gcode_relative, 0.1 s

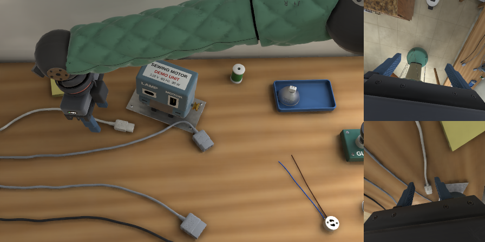R 608 -828 42, -22 5 -97, -24 -97 1, 50. L 641 -33 562, 0 0 -100, 0 -100 0, 110. Camera 524 -327 954, -9 -46 -88, -100 7 6

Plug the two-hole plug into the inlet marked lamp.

T1 G91 G1 X-10.8 Y2.2 Z4.4 A0.5 B2.0 C1.6 S53.2
T2 G91 G1 X-0.7 Y0.2 Z0.3
